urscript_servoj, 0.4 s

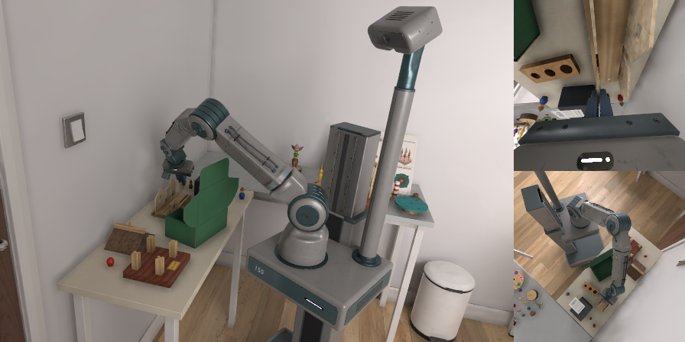R joints 57 51 -42 89 7 35 62, 27 -628 103, -43 -26 -86, 50 -86 1, 3. Torso joints 483. Base. Camera 953 547 758, -71 -60 -37, -67 74 9
servoj([0.9900, 0.8932, -0.7356, 1.5523, 0.1213, 0.6146, 1.0830])
rq_move(248)
set_torso([0.483])
set_base([0.000, 0.000, 0.0000])

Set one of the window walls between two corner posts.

servoj([0.7742, 0.6432, -0.7642, 1.7828, 0.0036, 0.5410, 0.9627])
rq_move(254)
set_base([0.000, 0.000, 0.0003])
